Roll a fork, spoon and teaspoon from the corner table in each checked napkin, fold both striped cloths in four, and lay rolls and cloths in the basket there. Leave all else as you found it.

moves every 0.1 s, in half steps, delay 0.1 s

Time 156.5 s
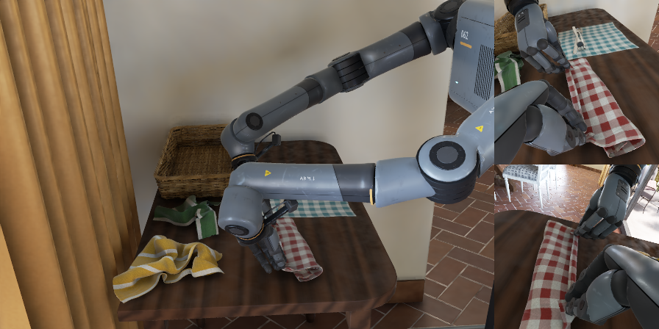C524 R509657515537593501483508402000t515536624i524547624m506549625r487548621e565584583 L512657472541591500521491403000t516456623i524444625m506453625r487453621e580592435

R536478502500500514500 L536480500502500514500
R536484502499500512500 L536484500500500514500
R538488502499500512500 L538488500500500514500
R540488501499500512500 L540488501502500514500
R542490501499500512500e517490546 L540490501501500512500
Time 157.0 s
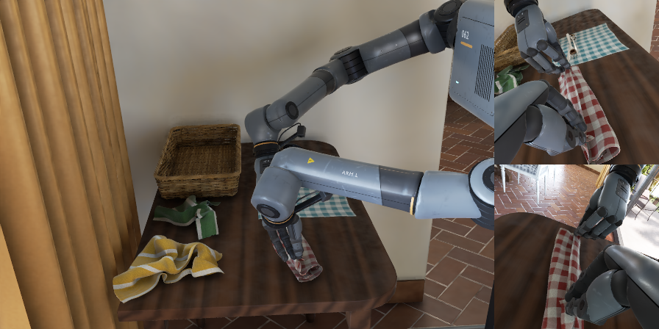C524 R519651515524597501482506402000t515536624i524547624m506549625r487548621e569584601 L522652472528596500522493403000t517456623i524444625m506453625r487453621e594596421

R544490501499500512500 L542492501499500512500
R545494503499500512500 L542492501500500514500
R544496501499500512500 L542492501500500514500
R544496501499500510500 L542494501502502514500
R542498501499500510500 L540498501501502512500
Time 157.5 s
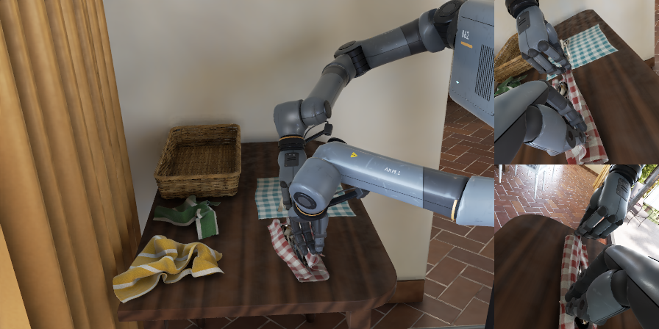C524 R531649516511599501481503402000t515537624i524547624m506549625r487548621e575582614 L534649473514599499523496403000t517456623i524444625m506453625r487453621e610596410

R540502501499500508500 L538502502499500510500e542490477
R540508499501500506500 L536504502499500508500
R538512500501500506500 L536510502501500506500
R538516500501500506500 L536514500501500506500
R536520500499500506500 L536518502501500506500
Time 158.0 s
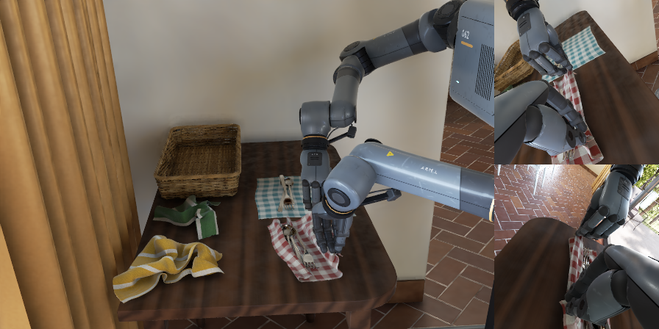C524 R542651516504600501481501402000t515537624i524547624m506549625r487548621e581585619 L544651473505600500523499403000t517456623i524444625m506453625r487453621e621595405

R536522500498500504500 L536520502501500506500
R536522502500500504500 L534520502500500504500
R534520500500500504500 L532520500500500504500
R532522500 L530524500
R532524500 L530524500
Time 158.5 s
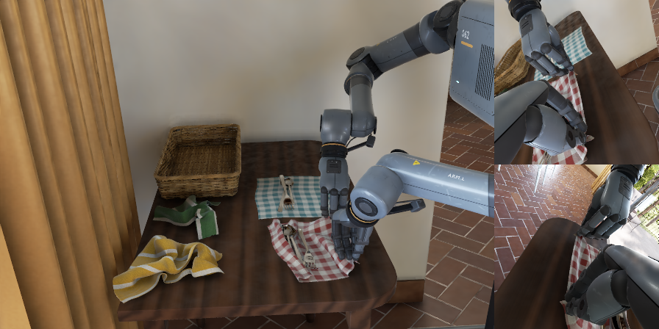C524 R550656516500600500480500402000t515537624i524547624m506549625r487548621e586589621 L552655473500600500523500403000t517456623i524444625m506453625r487453621e629594404

R530526500 L528526501
R528526501 L526526501
R518516500 L514516500
L504504500
hold
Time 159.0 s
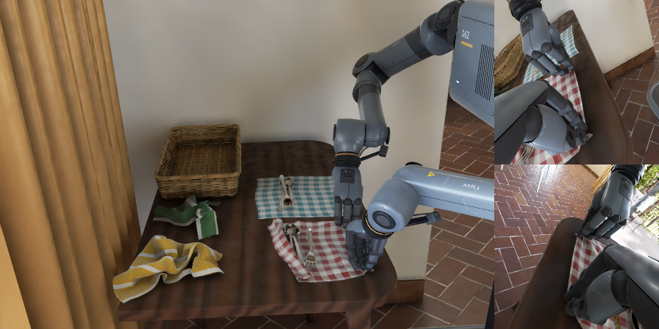C524 R558662516500600500480500402000t515537624i524547624m506549625r487548621e590594622 L559662473500600500523500403000t517456623i524444625m506453625r487453621e634595404

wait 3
L502498500
hold
L502500500
hold
hold
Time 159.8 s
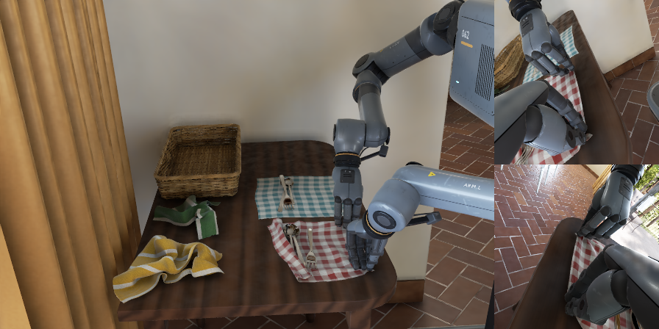C524 R558662516500600500480500402000t515537624i524547624m506549625r487548621e590594622 L559662473500600500523500403000t517456623i524444625m506453625r487453621e635595403

R502504500 L502502502
R504506500 L502504502
R504506500 L504504502
R502504500 L504504502
R502502500
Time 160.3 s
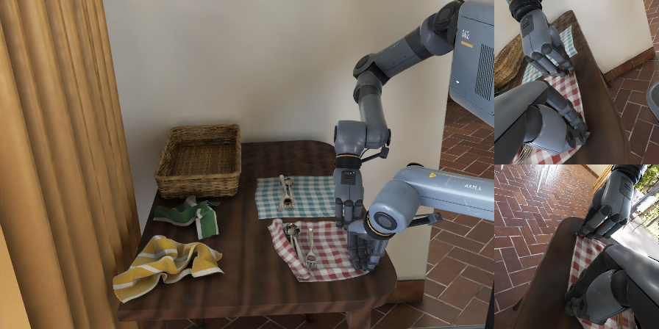C524 R558663516500600500480500402000t515536624i523547624m506549625r487548621e591595621 L560662474500600500523500403000t517456623i524445625m506453625r487453621e635595403

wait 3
L500500500
R500502502t504522492i499492497m500495497r500502500 Lt502485493i499510496m500504497r500498500
R500502504t502508496i501506501m500505499r499510501 L502500496t501499498i500500498m500492501r499489501
R501502506t502493499i501516502m500513500r499516501 L501500494t500516501i501490500m500485501r498481500
R503502506t501486500i502518501m500516500r498518501 L501500494t500521501i501487500m500483500r499485500
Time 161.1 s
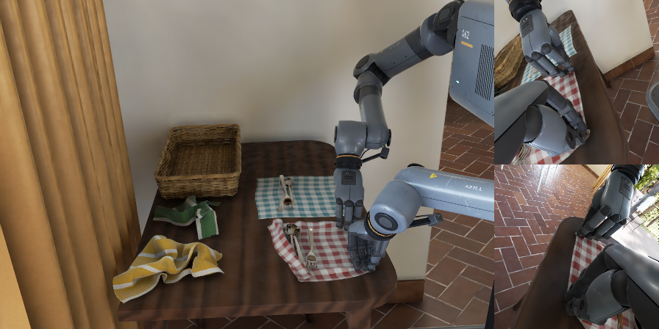C524 R559663516500600500480500402000t515538624i524549625m506551625r487551621e591595622 L560663473500600500523500403000t516456623i524444625m506451625r487449621e635595403

R502500504t501484501i502519500m500514500r499510499 L502500496t500519501i501487500m500486499r499493499
R500500504t500491500i502516498m500514499r499507499 L502500496t500509500i501494500m500490499r499493500
R500500504t500498500i501511498m500506500 L499500494i500499500m500495500
R501500506i500503500m500501501 L499500494r500496500
R501500506i500497501m500498501 L501500494
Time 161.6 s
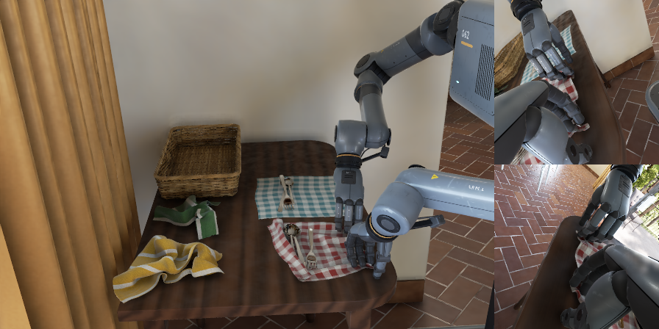C524 R559663517500600500480500402033t517524624i526575623m506572624r485569621e592594623 L560663472500600500523500403030t517476624i526430625m506430624r485430621e636594403

R501500506i499495501 L501500494
R501502506m500499500 L501500494
R501502506 L502502496
Ri500499500 L502502498
L502500498
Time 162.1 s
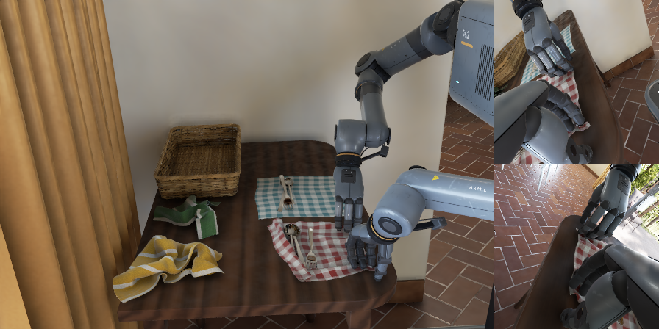C524 R559663519500600500480500402029t517524624i526570625m506570624r485570621e592593624 L560663470500600500523500403030t517477624i526431624m506430624r485430621e636593402

hold
hold
hold
R497478506 L496480496
R490456515500502500500 L491460489500498500500
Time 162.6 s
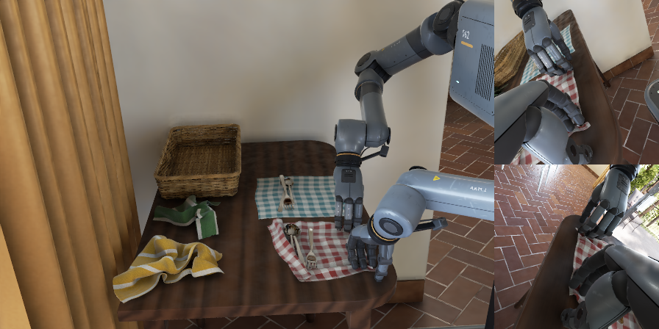C524 R559663519500600500480500402029t517524624i526570625m506569624r485570621e592593624 L561662470500600500523500403030t517477624i526431624m506430624r485430621e637593402

R476454523500504500500 L482458482500496500500
R465464528500506500500 L473466475500494500500
R454470534500506500500 L460472470500494500500
R444472539500506500500 L452476467500494500500
R438476539500506500500 L448478466500494500500
